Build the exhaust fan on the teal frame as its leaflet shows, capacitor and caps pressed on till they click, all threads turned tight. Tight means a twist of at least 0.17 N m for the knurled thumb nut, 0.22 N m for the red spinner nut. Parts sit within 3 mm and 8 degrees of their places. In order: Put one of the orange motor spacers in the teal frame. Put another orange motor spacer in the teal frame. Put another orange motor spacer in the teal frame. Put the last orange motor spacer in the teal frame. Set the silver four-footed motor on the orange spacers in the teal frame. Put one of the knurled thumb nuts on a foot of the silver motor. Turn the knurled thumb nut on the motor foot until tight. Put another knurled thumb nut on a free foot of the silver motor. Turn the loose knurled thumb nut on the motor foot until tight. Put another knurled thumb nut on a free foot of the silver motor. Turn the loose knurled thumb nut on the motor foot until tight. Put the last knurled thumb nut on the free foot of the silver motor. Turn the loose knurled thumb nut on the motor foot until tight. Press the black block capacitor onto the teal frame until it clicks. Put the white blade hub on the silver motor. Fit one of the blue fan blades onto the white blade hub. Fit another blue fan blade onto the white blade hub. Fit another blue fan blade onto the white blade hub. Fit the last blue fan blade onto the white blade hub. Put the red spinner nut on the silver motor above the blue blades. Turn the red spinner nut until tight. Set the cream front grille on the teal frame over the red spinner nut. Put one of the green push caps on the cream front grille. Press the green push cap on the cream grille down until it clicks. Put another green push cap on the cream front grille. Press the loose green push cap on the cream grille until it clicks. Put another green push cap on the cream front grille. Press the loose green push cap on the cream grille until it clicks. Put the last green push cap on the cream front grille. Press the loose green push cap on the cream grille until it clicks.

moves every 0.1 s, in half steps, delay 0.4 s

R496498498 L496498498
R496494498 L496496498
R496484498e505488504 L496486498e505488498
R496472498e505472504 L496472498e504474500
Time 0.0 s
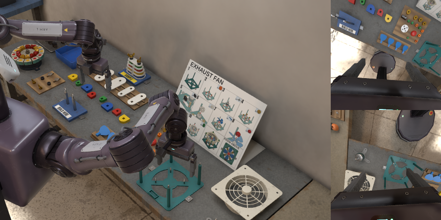C540 R502800529500600500412500547110e472711463 L427783621500600500588500453110e353707602

R496460498e505462504 L496460498e504464500
R496450498e502458505 L495452497e506460496
R498446499e500456504 L496448498e507458494
R496450498e502456505 L496450498e507458494
R496456498e505458504 L496456498e508460497
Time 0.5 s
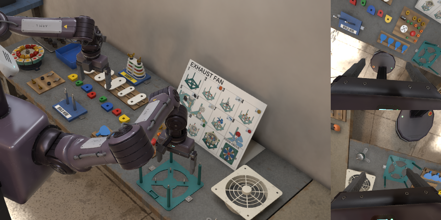C540 R502796529500600500412500547110e472708463 L427779621500600500588500453110e353704602

R496458498e505460504 L496460500e507462499
R496460498e505460504 L496460500e507464499
R496460500e504460506 L496460498e505462498
R496458498e504460506 L496458498e505462498
R496458498e505462504 L496460498e507464499
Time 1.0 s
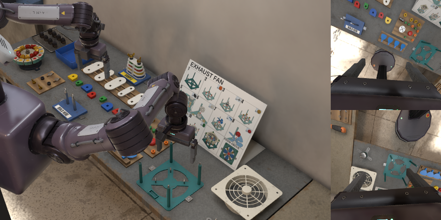C540 R502783529500600500412500547110e471695463 L427765621500600500588500453110e353692601

R496458498e505462504 L496460498e507464499
R496460498e505460504 L496460498e507462499
R496462498e506460505 L496462498e506462501
R496470498e508464506 L496472498e505466504
R496482498e508478506 L496484498e505482503
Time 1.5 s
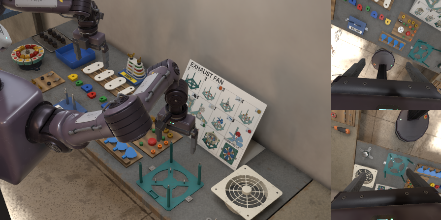C540 R502772529500600500412500547110e471684463 L427754621500600500588500453110e353681601

Le505496498
hold
hold
hold
R496498498
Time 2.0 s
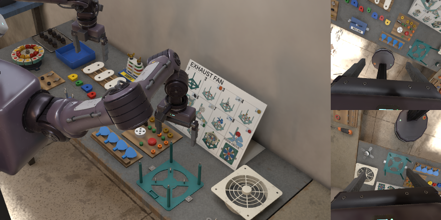C540 R502764529500600500412500547110e472675463 L427747621500600500588500453110e353671602

B502501498
B508503494
B517505487
B526507481
B533510475
L499502506 B539511471
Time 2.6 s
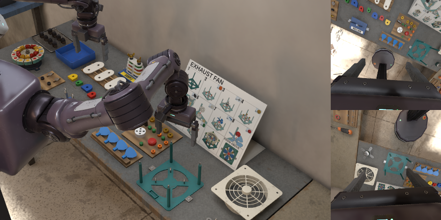C540 R502764529500600500412500547110e472675463 L427747621500600500588500453110e353671602

B543512468
B545513466
B545513465
B544512466
B541511468
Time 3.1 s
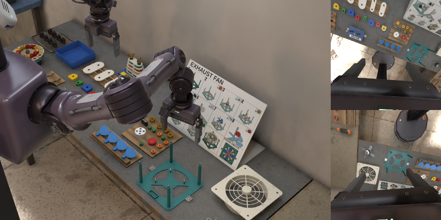C540 R507764533500600500416500554110e472675470 L439747631500600500584500446110e364672618

B537511472
B531509477
B523507482
B515504488
hold
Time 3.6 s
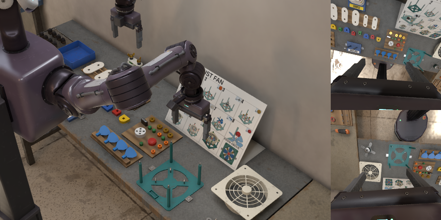C540 R515764539500600500424500564110e471675480 L460747645500600500577500436110e384671641

hold
hold
hold
hold
hold
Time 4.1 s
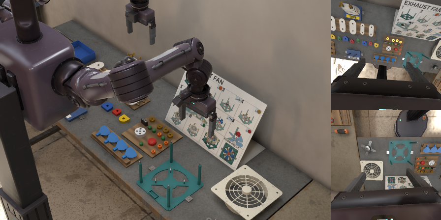C540 R519764542500600500427500569110e471675485 L471747650500600500573500431110e394671652

hold
hold
hold
hold
L472498520e483490507
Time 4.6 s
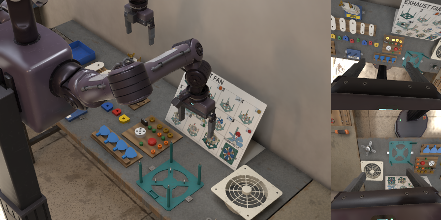C540 R519764541500600500427500569110e472675486 L470747650500600500573500432110e394671651

L450500544e460484521
L442500555e452488528
L440500554
L440498551
L443498547
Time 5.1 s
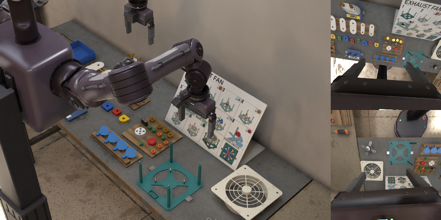C540 R519764541500600500427500569110e472675485 L469747651500600500573500431110e392670652

L445498547
L448500544e463498516
L467500527
L486498510
L496498501
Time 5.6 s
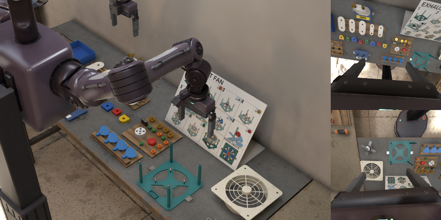C540 R518764542500600500427500569110e472675486 L453747666500600500573500431110e378668661

hold
hold
hold
L492498501
hold
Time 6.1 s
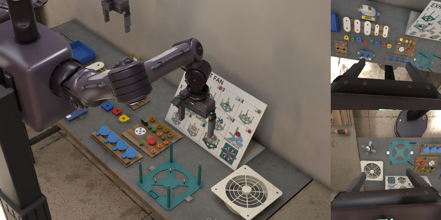C540 R518764541500600500427500569110e472675486 L447747672500600500573500431110e371668663

L494498501
hold
hold
hold
R496500499
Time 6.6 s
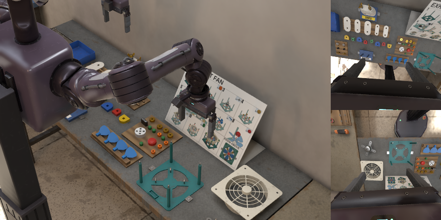C540 R518764541500600500427500569110e472675485 L446747672500600500573500431110e371668664

R494506499502496500500
R494514501506492503500e510518492
R493520503510488504500e513530486
R491530505511482506500e515540482
R486540512513476506500e520550481
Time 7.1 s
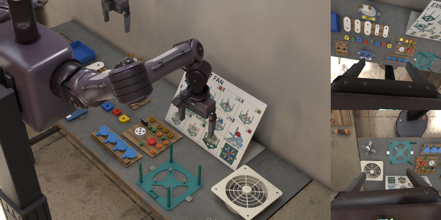C540 R519765541500600500427500568110e472675486 L446747672500600500573500431110e371668663

R482550519517472507500e523560482
R476556530519466507500e527568484
R470560542521458506500e532576491
R462564554524452504500e535584498
R456566567524444502500e541590509
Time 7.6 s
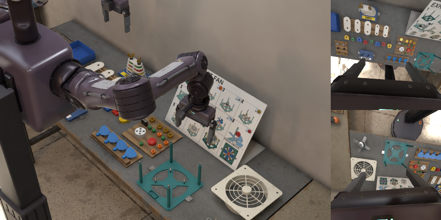C540 R517774543494599510417489555110e474684481 L446747672500600500573500431110e371668663

R447564580524438500500e547590522
R440558591527432499500e550586539
R434552598527426495500
R428546599526422490500e554568564 L494500499
R424540596525418486500e552558576
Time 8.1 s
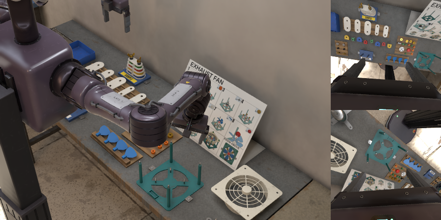C540 R508792558480595525403477508110e482704479 L446747672500600500573500431110e371668664

R426532589523414482500e552538588
R430528577520412479500e547522593
R438524566516414476500e541510601
R448522554515414474500e535500604
R462518542511418471500e528484598
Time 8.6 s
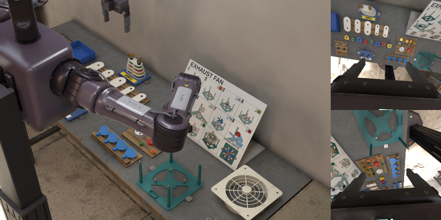C540 R489805585467590527424491436110e496724493 L446747672500600500573500431110e371667664

R474516530509422471500e520472593
R486512522505428472500e512468581
R500510514503434472500e507468578
R508508510501442474500e502462567
R513506504498450477500e498462560
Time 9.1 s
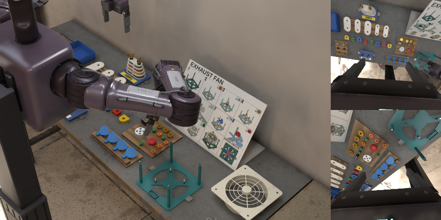C540 R476812601472595513496512401110e506725520 L446747672500600500573500431110e371668664

R518502503498458479500e496468548
R518500503497466483500e495474540
R512498500496476487500e495482532
R506498499497486491500e497488520
hold
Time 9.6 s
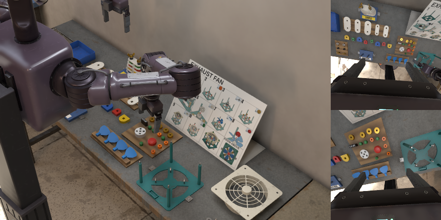C540 R478815604492600502553506416110e508715539 L446747672500600500573500431110e371667664

R498498498
hold
hold
R498498500
hold
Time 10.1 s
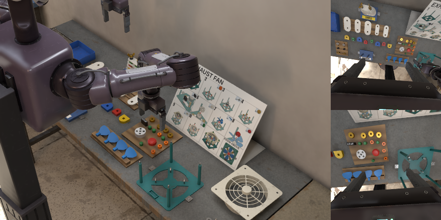C540 R481815605500600500566500425110e507711545 L446747672500600500573500431110e371668663

hold
R496496499
hold
R496498499
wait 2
R498496500502492500460
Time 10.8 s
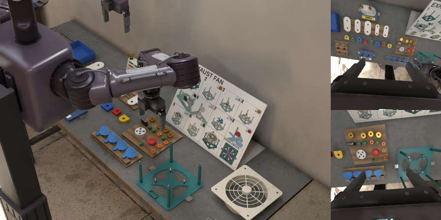C540 R481814605500600500566500425110e507710545 L446747672500600500573500431110e371668663

R498502500502486498460
R500534500500488498460
R498570502500492500460
R498598502500496500460
R498612500500498500460e492558537
R498606498500498500460e489568527
R498588500502498500460e490566512
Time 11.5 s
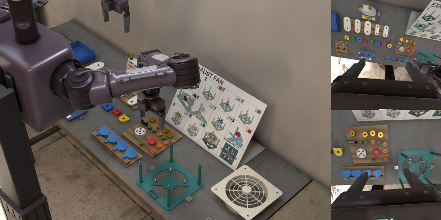C540 R481817605500600500571500430090e507712546 L446747672500600500573500431110e371668663

R498566498502500498471e490550510
R498544498
R498522500
hold
R498498500500500500500
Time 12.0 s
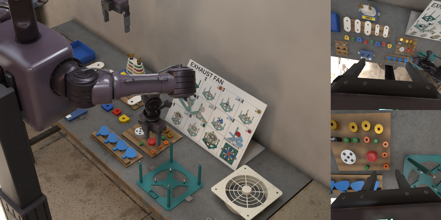C540 R481845605500600500574500432043e505728552 L446747672500600500573500431110e371667664

hold
hold
hold
R498512500
R498524500
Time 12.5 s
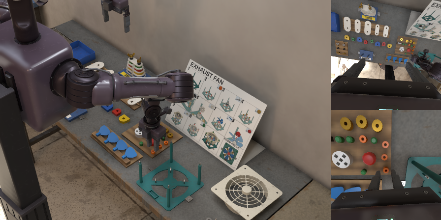C540 R481852605500600500573500432028e503732554 L446747672500600500573500431110e371668663

R498524498
R498518498
R498512500
R498508500
hold
hold
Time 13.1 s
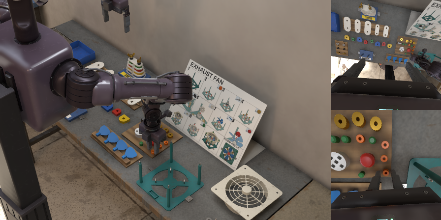C540 R481856605500600500573500432028e503735555 L446747672500600500573500431110e371668663

R498498498500500500479
hold
hold
R498498500
hold
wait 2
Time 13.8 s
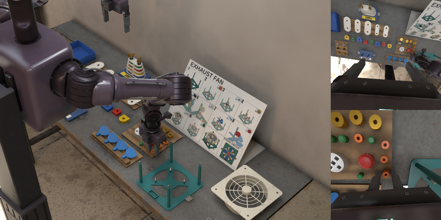C540 R481858605500600500573500432028e502736555 L446747672500600500573500431110e371668663

hold
R498484498
R498466498
R498446487
R501434472500502500500
R511452437500506500500
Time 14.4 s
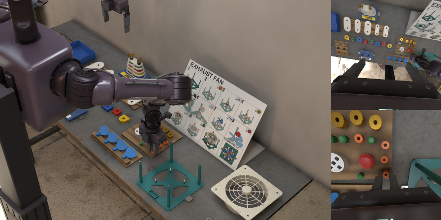C540 R481857605500600500573500432016e502736555 L446747672500600500573500431110e371668664

R526478407500508502500
R553494406500510502500e508490398
R573502419500510500500e499496411
R565514440498506500500
R545522463498504500500
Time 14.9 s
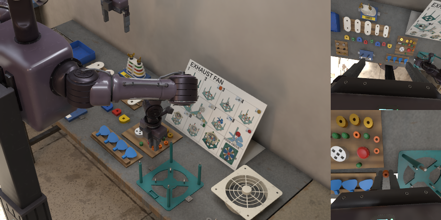C540 R482845595500600500571500430016e506728545 L446747673500600500573500431110e371668664

R521524485
R503522496
hold
R496502499
hold
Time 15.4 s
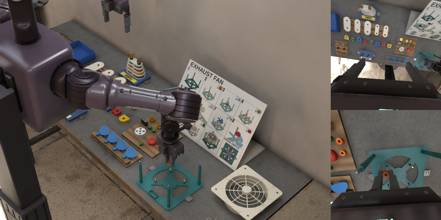C540 R498848578499600500567500425016e507727525 L446747672500600500573500431110e371668663

hold
hold
R498502502
R500506500
R500508500
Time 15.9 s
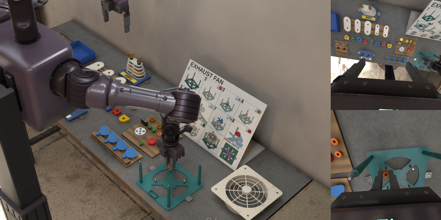C540 R498850578500600500567500425016e506729525 L446747672500600500573500431110e371667664

R498506500
hold
R498498498
R498498500e497512493
hold
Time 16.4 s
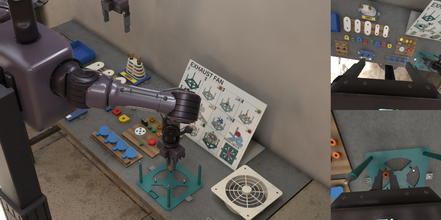C540 R499852578500600500567500425016e506729526 L446747672500600500573500431110e371668664

R498500502
hold
R496498499
R494498497
hold
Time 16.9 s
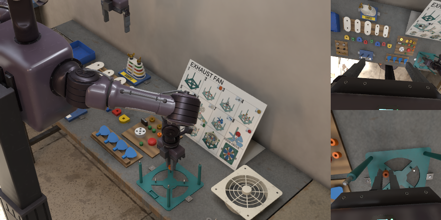C540 R499852578500600500567500425016e506731525 L446747672500600500573500431110e371667664

R498500498
hold
R498500500
R498502500
R498504500
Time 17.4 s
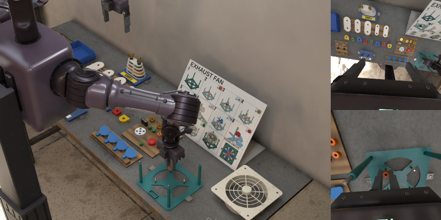C540 R498853578500600500567500425016e506731525 L446747672500600500573500431110e371667664

R498506500
R498508500
R498508500
R498506500
R496508499
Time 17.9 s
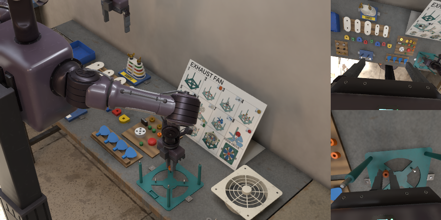C540 R499854578500600500567500425016e506731525 L446747672500600500573500431110e371667664

R496508499
R498508500
R498506500
R498506500
R498508500
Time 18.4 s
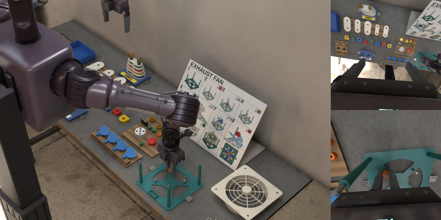C540 R498856578500600500567500425016e506733526 L446747672500600500573500431110e371667664

hold
R496500499500500498510
hold
hold
hold
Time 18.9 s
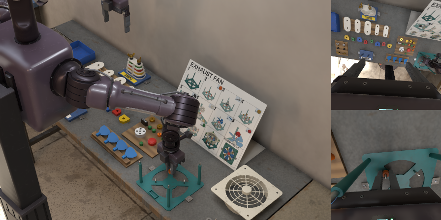C540 R499859578500600500567500425016e505734527 L446747672500600500573500431110e371667664

hold
hold
R498498500
hold
hold
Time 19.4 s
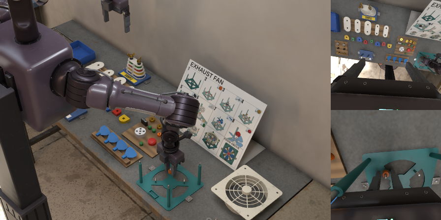C540 R498859578500600500567500425026e505734527 L446747672500600500573500431110e371667664

R498484500
R498468502
R491448507500498500500
R481434515500494500500
R459440539500484500500
R440456567500472500500
R442476589500462500500e504498596
R462492603500460500500e495504611
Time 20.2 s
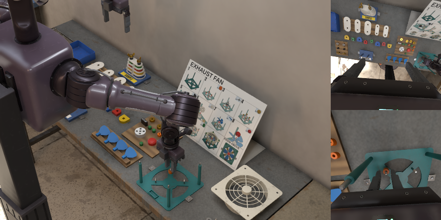C540 R498852579500600500567500426026e506731525 L446747672500600500573500431110e371667664

R500500606498460500500
R530506599500462500500
R537520578502470500500
R529532554502480500500
R516536527500490500500
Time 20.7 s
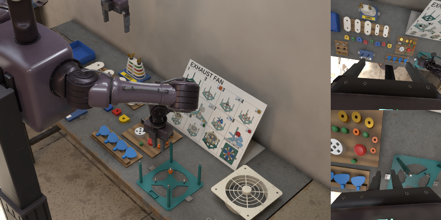C540 R486843598500600500585500447026e506729541 L446747672500600500573500431110e371667664

R505530509500496500500
R500516500
R498504498
hold
hold
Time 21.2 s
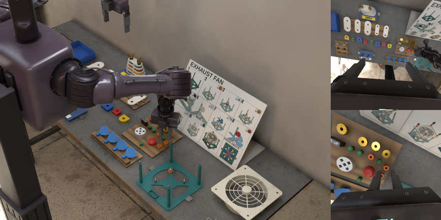C540 R494849617499600500595500469026e501733559 L446747672500600500573500431110e371667664

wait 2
R498512500
R498524500500500498500
R498524498
R498518500
R498512500
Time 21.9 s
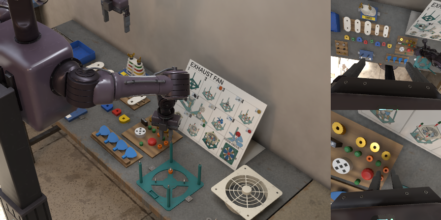C540 R494852618499600500595501469026e501735560 L446747672500600500573500431110e371667664

R498508498
hold
hold
R498498500500500500481
hold
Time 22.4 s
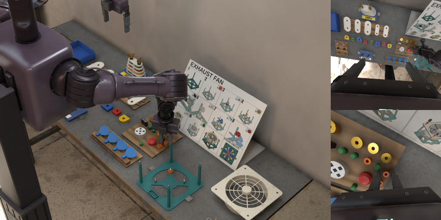C540 R494857618500600500595500469026e499738562 L446747672500600500573500431110e371667664

hold
hold
hold
hold
hold
hold
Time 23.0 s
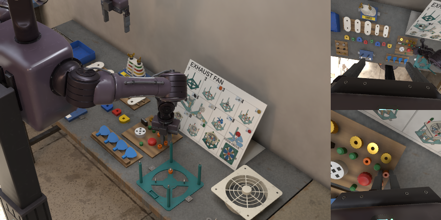C540 R494858618500600500595500469017e499739562 L446747672500600500573500431110e371667664

R498482498
R497464493500498500500
R488446476500486500500
R478438452500472500500
R463454419500454500500e526454446
R454476392500438500500e523468427
R454490380500432500500e515492411
R460498379500430502500e507506400
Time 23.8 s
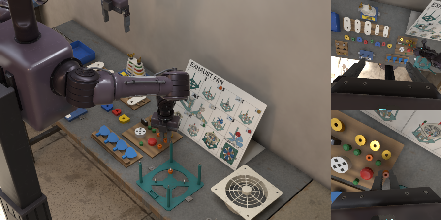C540 R493851616500600500596500474016e502734558 L446747672500600500573500431110e371667664

R477502376498430502500e500508386
R494502381500434500500e489504378
R504512405500448500500e483508402
R506522432498464500500
R504524464498482500500
